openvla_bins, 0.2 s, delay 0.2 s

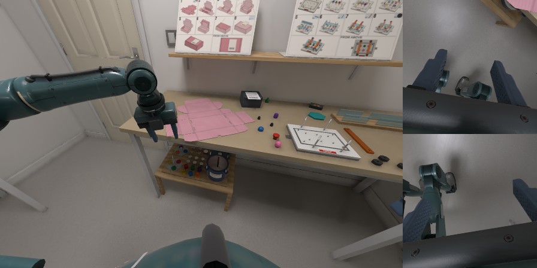R 423 138 240, -2 78 62, 100 6 -4, 110. L -123 8 463, 7 66 75, 99 -16 6, 60. Base. Camera 411, 0 -79 -62

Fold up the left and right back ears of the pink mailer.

123 121 146 134 121 139 255 128 128 128 128 128 128 140 128 128 128
